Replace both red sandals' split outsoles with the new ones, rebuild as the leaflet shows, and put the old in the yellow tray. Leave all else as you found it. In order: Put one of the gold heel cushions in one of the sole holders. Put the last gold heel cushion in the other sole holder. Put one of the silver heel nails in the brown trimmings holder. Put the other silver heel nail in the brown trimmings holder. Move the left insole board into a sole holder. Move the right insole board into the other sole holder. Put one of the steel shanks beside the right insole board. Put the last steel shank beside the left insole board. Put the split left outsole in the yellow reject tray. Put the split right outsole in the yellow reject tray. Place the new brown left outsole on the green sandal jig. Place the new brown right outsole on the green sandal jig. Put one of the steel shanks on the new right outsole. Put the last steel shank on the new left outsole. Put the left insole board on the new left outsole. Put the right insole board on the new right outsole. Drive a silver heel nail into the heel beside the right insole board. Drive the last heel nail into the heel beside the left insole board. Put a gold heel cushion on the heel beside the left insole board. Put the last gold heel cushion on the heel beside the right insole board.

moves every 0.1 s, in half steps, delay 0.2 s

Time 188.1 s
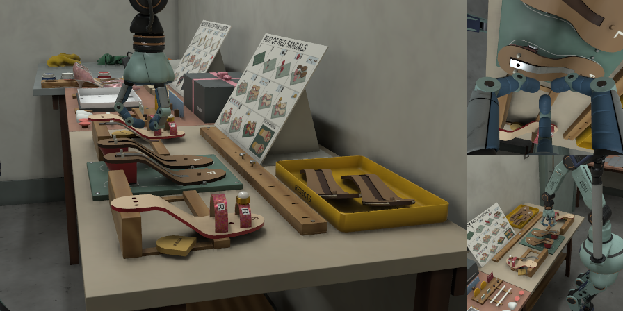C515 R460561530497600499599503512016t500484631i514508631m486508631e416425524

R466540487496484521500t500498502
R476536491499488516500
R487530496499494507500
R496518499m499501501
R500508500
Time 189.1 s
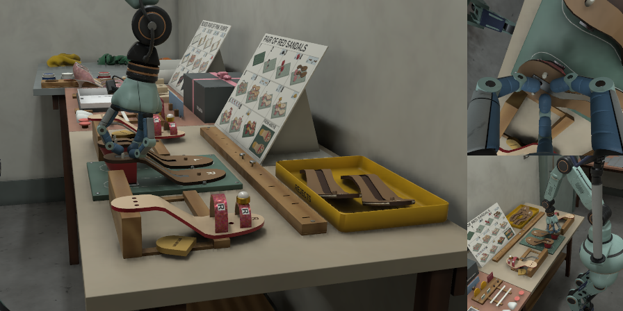C515 R450572526480598494594521526016t500484633i514508632m486508632e426433526

R501500496
hold
R497500506
R496500513
R497500511
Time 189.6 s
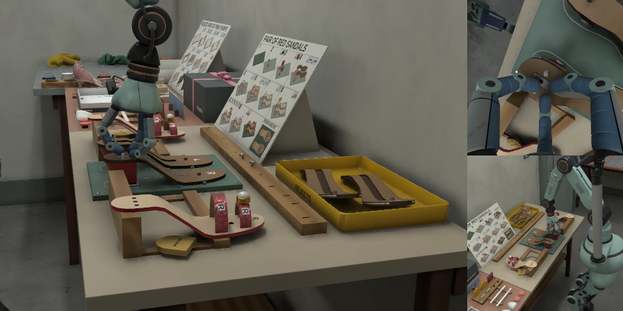C515 R450572526480598494594521526017t500484633i514508632m486508632e426433525

hold
R501500496
R501500493
R501500496
hold
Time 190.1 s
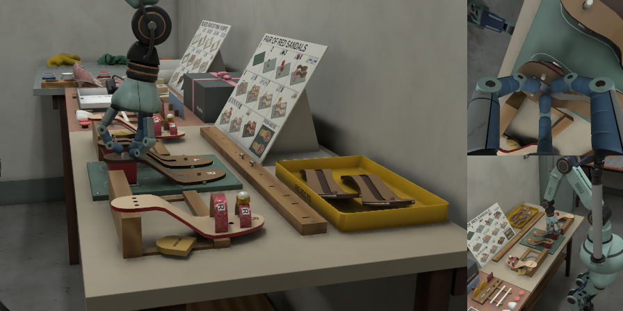C515 R450572526480598494594521526017t500484633i514508632m486508633e426433526

hold
R500486500t500498500i501501500m499501500
R503470500
R517460505503508491500
R531460510502514483500
R540464513504518479500
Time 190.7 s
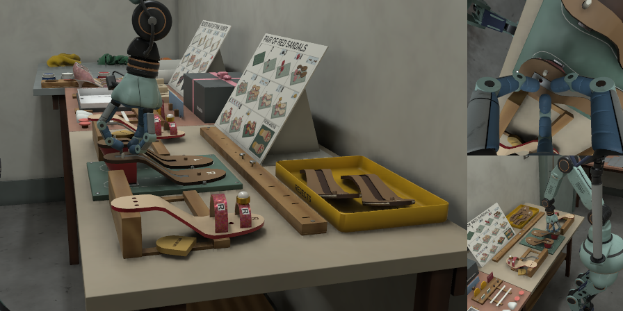C515 R451568526480598495594520526019t500482633i515509632m485509633e422429525

R540470513505518477500
R531478510504514482500
R520486508503510489500
R511492505
R504498501501502499500
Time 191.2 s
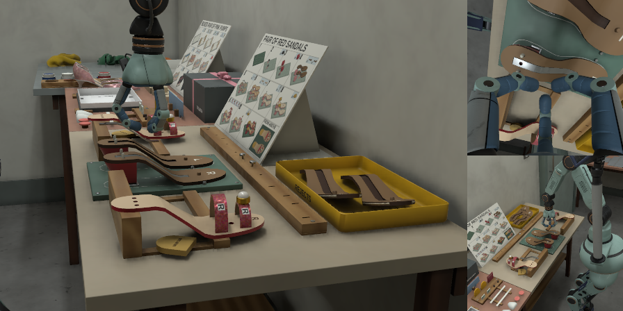C515 R460560530498600500599503512020t500482633i515509632m485509633e415424524

hold
R500500500
R499500504
R492502517
R483506536499498501500
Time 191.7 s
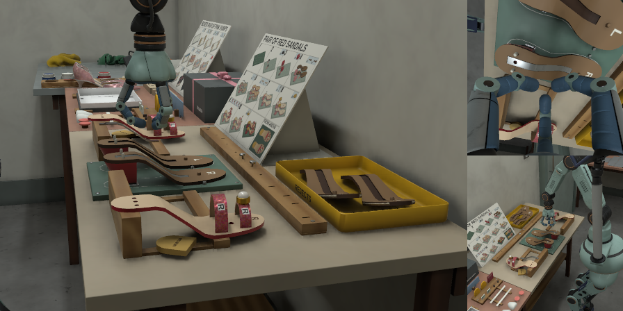C515 R461560530499600500599501510020t500482633i515509632m485509633e415424524

R472508562499494504500
R461510585499494507500
R455512595499494507500
R455514598499492507500
R456514596500492506500
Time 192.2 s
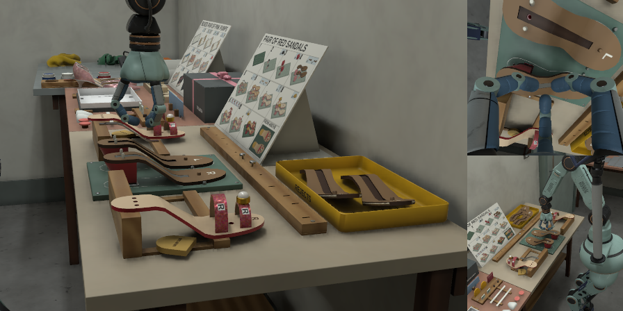C515 R454561545496600499599505514020t500482633i515509632m485509633e414425533

R456512596502494507500
R455512598500494508500
R453514599500492508500
R456514596502492507500
R455512598502494507500
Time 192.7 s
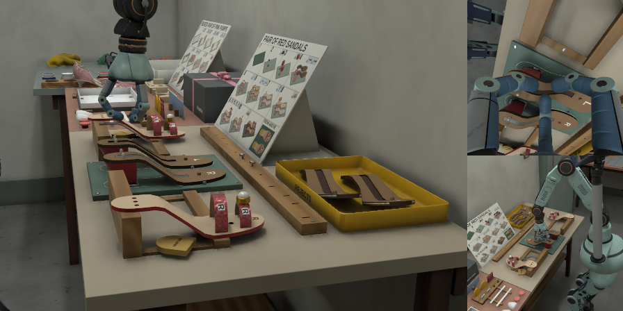C515 R443565569490599497598510520020t500482633i515509632m485509633e414428544

R455512598500494508500
R457512592500494508500
R467510570502494507500
R477506547
R489502523
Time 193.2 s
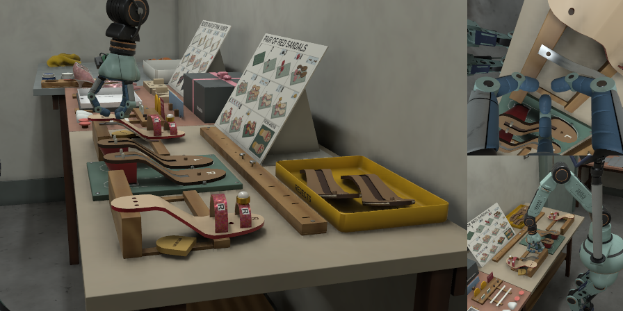C515 R430568596484599495595517526020t500482633i515509632m485509633e412435561

hold
hold
hold
R504512501500498500500
R506524503500496500500
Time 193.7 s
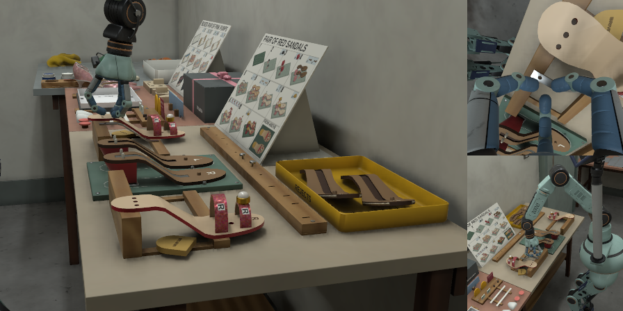C515 R427569601483598495595518527020t500482633i515509632m485509633e411436562

R504526501
R501520499
R500512500
R500504500
hold
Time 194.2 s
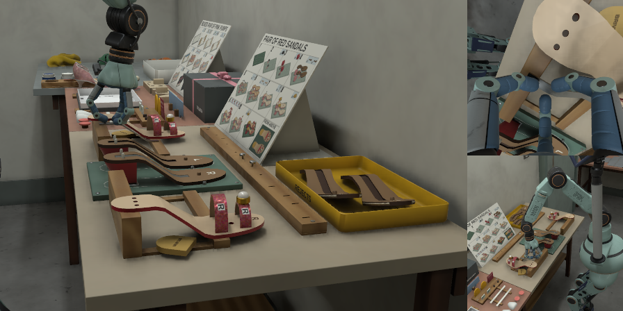C515 R428574601482598495594518529020t500482633i515509632m485509633e413439565

hold
R500488500
R500476500
R494474500
R489480497
R491488497
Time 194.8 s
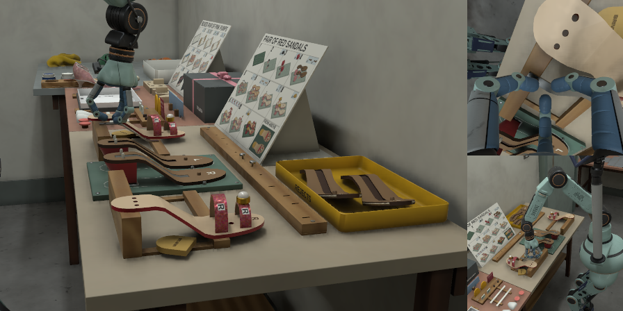C515 R428571601483598495594518529020t500482633i515509632m485509633e412437563

hold
hold
hold
R500512500
R500524500
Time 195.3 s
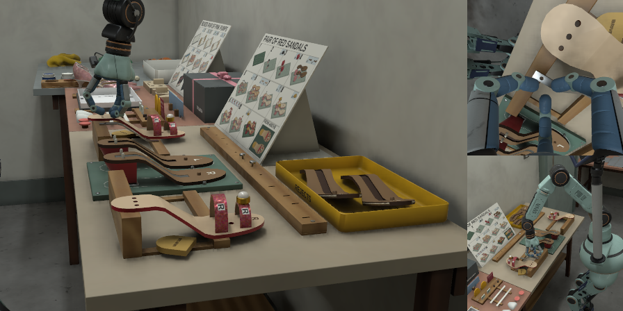C515 R427569600483598495594518529020t500482633i515509632m485509633e411436562

R500526500
R500520500
R500512500
hold
hold
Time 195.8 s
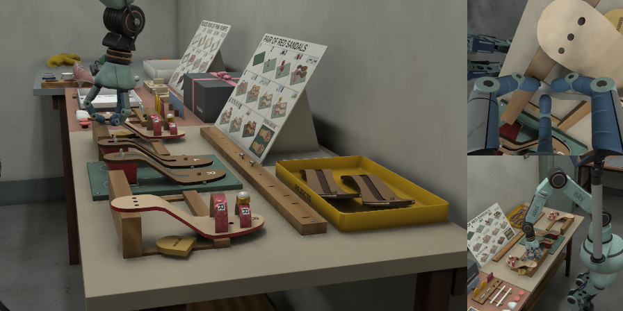C515 R427574600483598495594518529020t500482632i515509632m485509633e413439565

Rt500505500i496497500m504497500
hold
Rt500505500m504497500
Rt500499500i499500499m501499499
Rt500500499i497499497m504498497
Ri496498497
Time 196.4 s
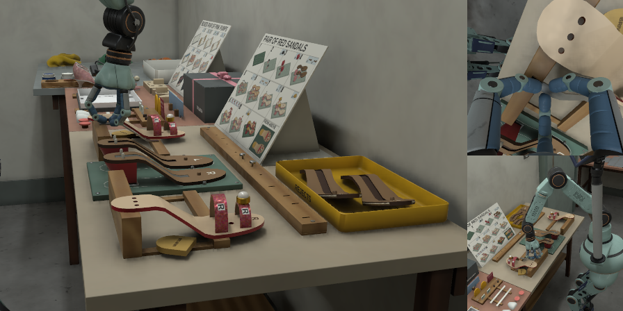C515 R427574600483598495594518529013t500487632i513507633m487507633e413439565

Rt500503499i495498497m505498497
Rt500501500i496499498m504499498
hold
hold
R500484500
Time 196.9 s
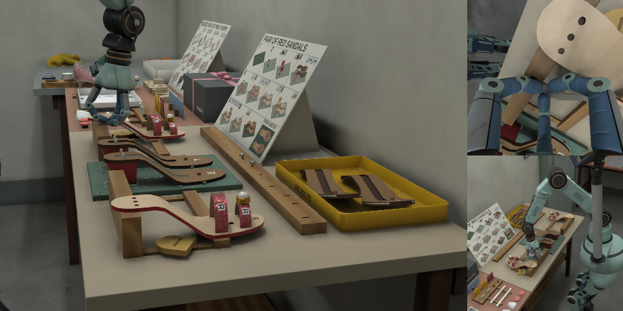C515 R427574600483598495594518529011t500488631i513506632m487506632e413439565

R501470499
R504464487i496499498
R509466473t500501500i495499498m505499498
R520476444499500501500m505499497
R529488417
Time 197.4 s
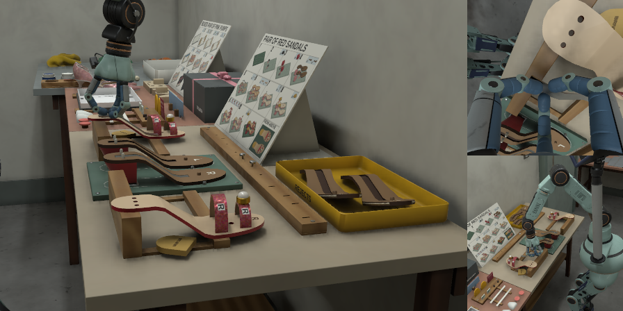C515 R428567598483598495594518529011t500488631i513506632m487506632e411434560

R533494404499502501500
R533496401
R533496404499502501500
R531496406
R531496406497502500500
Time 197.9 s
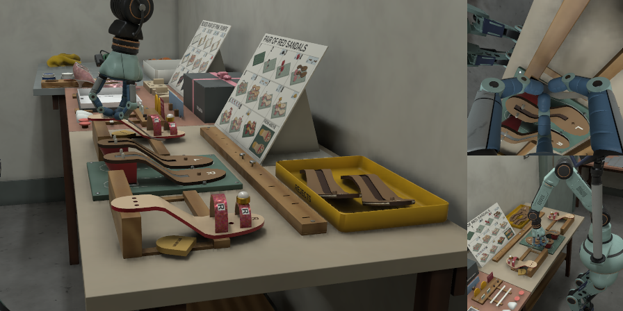C515 R436565573481598495594520527010t500489631i513506633m487506632e414429547

R530498410
R521508440
R510518469499500501500
R505516489
hold
